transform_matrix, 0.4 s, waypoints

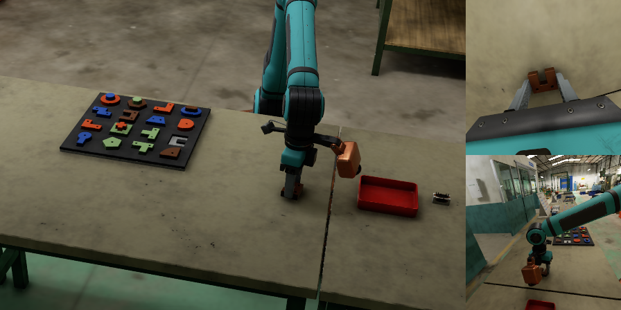R 799 40 21, -1 0 -100, -96 29 0, 50. Camera 2238 -70 1040, -84 -2 -55, -7 100 6
matrix: -0.290 -0.957 -0.005 0.799 -0.957 0.290 -0.002 0.040 0.003 0.004 -1.000 0.021; gripper: 0.050

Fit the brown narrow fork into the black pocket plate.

matrix: -0.281 -0.960 0.000 0.799 -0.960 0.281 0.002 0.039 -0.002 0.001 -1.000 0.031; gripper: 0.039
